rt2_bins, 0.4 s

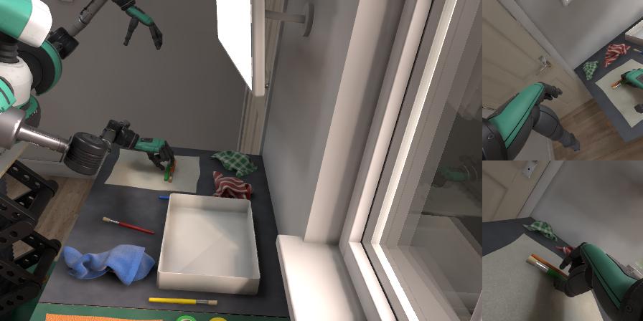R 528 174 26, 51 1 -86, 86 -1 51, 12, tips 15 28 125, 16 65 125, 7 43 74, -10 40 65, -22 39 59. L 392 433 380, 0 0 -100, -100 0 0, 96, tips 15 12 123, 21 -106 124, 4 -106 125, -13 -107 122, -28 -104 102. Base. Camera 620 -1323 808, 10 89 -44, 99 -5 13

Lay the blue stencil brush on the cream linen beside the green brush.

0 125 128 138 128 132 132 225 128 128 128 128 128 128 128 128 128 128 128 128 128 128 128 128 128 128 128 128 128 0 128 128 128 128 128 128 128 128 128 128 128 128 128 128 128 128 128 128
